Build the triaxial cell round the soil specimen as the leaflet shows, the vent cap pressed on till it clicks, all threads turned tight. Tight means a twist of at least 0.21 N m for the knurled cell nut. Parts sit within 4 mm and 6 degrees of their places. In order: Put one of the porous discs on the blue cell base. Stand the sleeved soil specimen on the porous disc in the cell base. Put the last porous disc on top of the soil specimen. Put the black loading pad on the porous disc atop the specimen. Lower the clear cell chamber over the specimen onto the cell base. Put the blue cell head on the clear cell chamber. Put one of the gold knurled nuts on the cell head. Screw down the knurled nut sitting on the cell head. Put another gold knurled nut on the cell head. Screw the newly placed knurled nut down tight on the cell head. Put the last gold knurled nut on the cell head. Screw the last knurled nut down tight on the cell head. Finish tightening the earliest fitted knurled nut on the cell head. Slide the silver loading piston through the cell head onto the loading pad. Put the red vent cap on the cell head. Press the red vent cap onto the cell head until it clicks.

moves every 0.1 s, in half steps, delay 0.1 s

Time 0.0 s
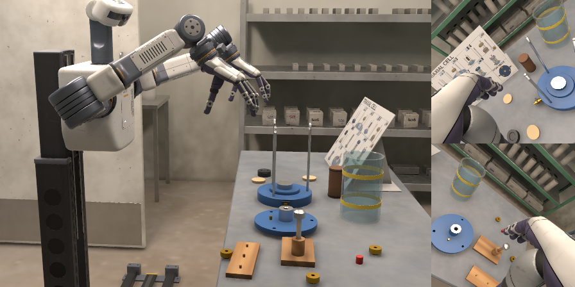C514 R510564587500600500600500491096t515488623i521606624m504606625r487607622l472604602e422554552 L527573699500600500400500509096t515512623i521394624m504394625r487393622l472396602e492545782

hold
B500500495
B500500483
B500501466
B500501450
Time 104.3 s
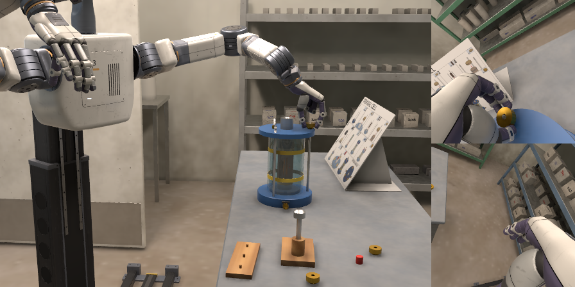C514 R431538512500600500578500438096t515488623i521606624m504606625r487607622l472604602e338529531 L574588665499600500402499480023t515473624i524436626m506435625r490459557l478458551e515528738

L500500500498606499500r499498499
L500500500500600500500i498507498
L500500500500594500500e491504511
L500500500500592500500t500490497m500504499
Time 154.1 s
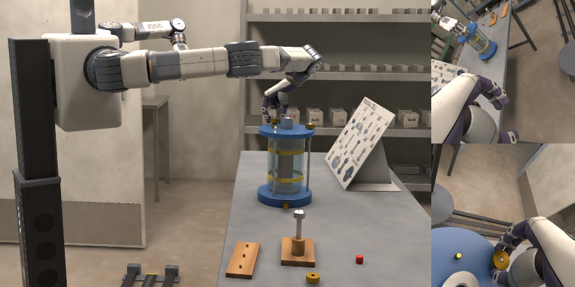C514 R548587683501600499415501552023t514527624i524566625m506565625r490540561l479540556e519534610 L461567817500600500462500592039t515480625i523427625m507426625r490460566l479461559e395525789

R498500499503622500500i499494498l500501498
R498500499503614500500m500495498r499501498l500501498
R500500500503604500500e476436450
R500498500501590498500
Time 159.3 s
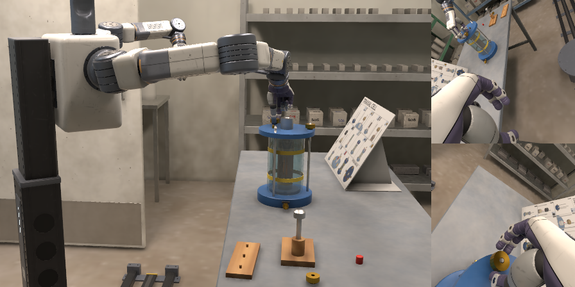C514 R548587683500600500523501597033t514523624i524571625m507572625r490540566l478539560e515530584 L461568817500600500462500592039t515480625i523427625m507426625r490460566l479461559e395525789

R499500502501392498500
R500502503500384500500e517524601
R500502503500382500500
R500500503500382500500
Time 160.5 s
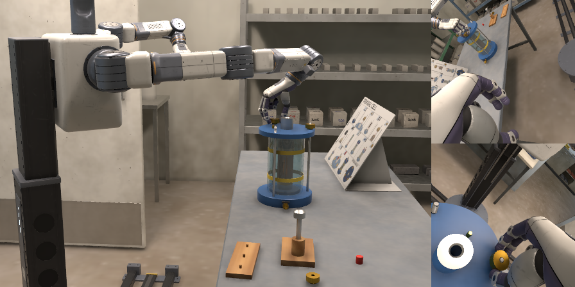C514 R548587683499600501400499493025t515525624i524566625m507564626r490540566l478539560e514538635 L461568817500600500462500592039t515480625i523427625m507426625r490460566l479461559e395524789

R503500500498524499500t501512498i499497499m500497498r500500497l501500497
R501500498498560499500t500507498i500497499
R501500498500594497500i500497499r500500497e527490383
R503500497501616498500t501507498r500500497l500500498
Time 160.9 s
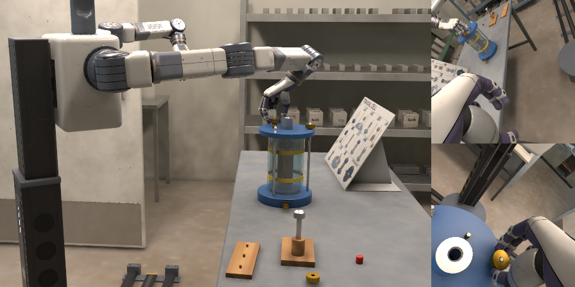C514 R548588683500600499400500507023t515527624i524566625m507565625r490540563l479539557e516536631 L461568817500600500462500592039t515480625i523427625m507426625r490460566l479461559e395525789

R501500498503624500500t501508498i499496499m499495498l500500498e513480349
R501500498502626501500t502509498r500500497l501501498
R501498498502628501500t502510498i499495499m500494498r500500497l501501498e487466363
R500498500503622500500l500501498
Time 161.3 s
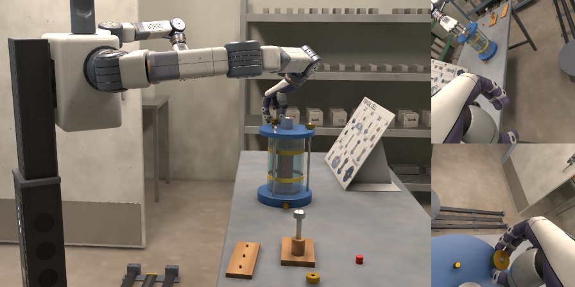C514 R548588683500600499426501567023t515527624i524566625m506565625r490540561l479539555e518533604 L461567817500600500462500592039t515480625i523427625m507426625r490460566l479461559e395524789

R500498500503616500500r500501498l500500498e476446414
R498500499501604498500l500500498
R500498500501590498500
R499498502501578498500r499501499l500501499e475420496
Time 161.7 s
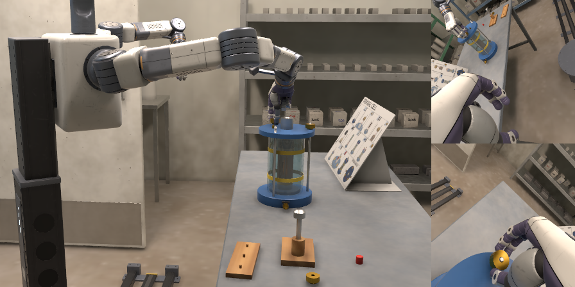C514 R548588683500600499502501600023t515527624i524566625m507565625r490541558l479540552e515524588 L461567817500600500462500592039t515480625i523427625m507426625r490460566l479461559e395524789

R499500502500572500500
R499500502500572500500
R499500502500570500500r500501499e481436536
R499500502500570500500e492470527
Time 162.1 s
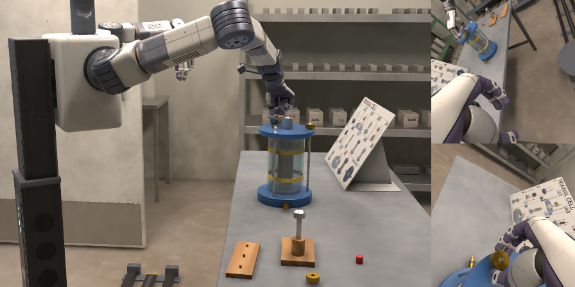C514 R548588683500600500548500588023t515527624i524566625m507564625r490542557l478541551e510509590 L461567817500600500462500592039t515480625i523427625m507426625r490460566l479461559e395525789

R499500502500572500500e506506518
R499500502500590500500e520532523
R502500501500608500500e525540543
R500500503500620500500
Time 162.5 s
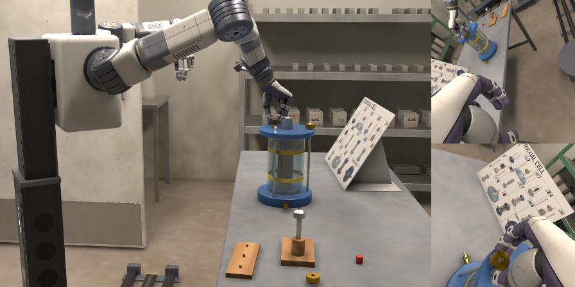C514 R548588683500600500583500555023t514527624i524566625m507565625r490542556l478541551e510507594 L461567817500600500462500592039t515480625i523427625m507426625r490460566l479461559e395525789

R500500503498624499500
R500500503498628499500e500496618
R502500501497628500500
R502500501499628502500e494516613
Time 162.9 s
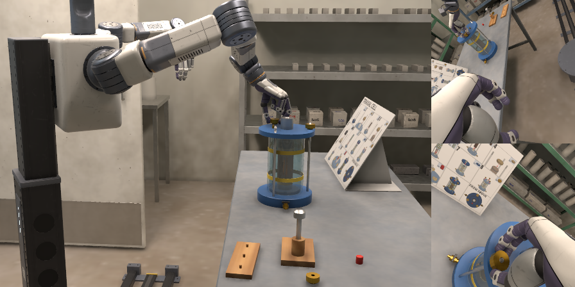C514 R548588683500600501598500481023t514527624i524565625m507564625r490542556l478541551e513510610 L461567817500600500462500592039t515480625i523427625m507426625r490460566l479461559e395525789

R502500501499628502500t504512497m499496499r500501499
R502500501499628502500
R502500501499628502500e491548588
R500500500499628502500e487548580
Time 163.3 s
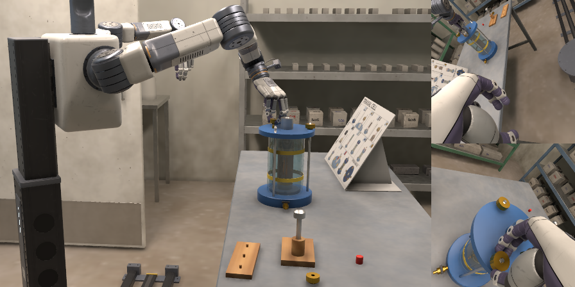C514 R548588683501600501553500415023t514527624i523565625m506564625r490543556l478541551e512515629 L461567817500600500462500592039t515480625i523427625m507426625r490460566l479461559e395524789

R500500500499624502500
R500500500500604503500
R500500500500578503500e492534535
R500500500502546501500t505510498m500494498
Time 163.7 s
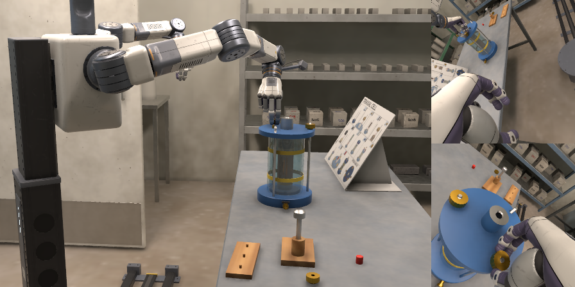C514 R548588683501600500479500402022t514528624i524566625m506565626r490543556l478541551e510524641 L461568817500600500462500592039t515480625i523427625m507426625r490460566l479461559e395525789

hold
hold
hold
hold
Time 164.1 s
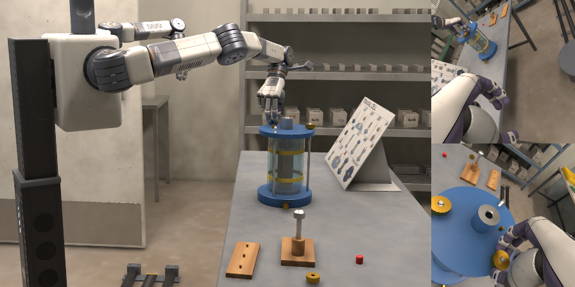C514 R548588683502600500460500408022t515528624i524566625m505565626r490543556l478541551e509526644 L461567817500600500462500592039t515480625i523427625m507426625r490460566l479461559e395524789

R501500498500496503500t502505499i499497499m500497499
R501500498500490503500t500499500i500499500m500499500
R501500498500468503500t500498500i500502500m500502500
R501500498500442503500t500496500i500504500m500504500
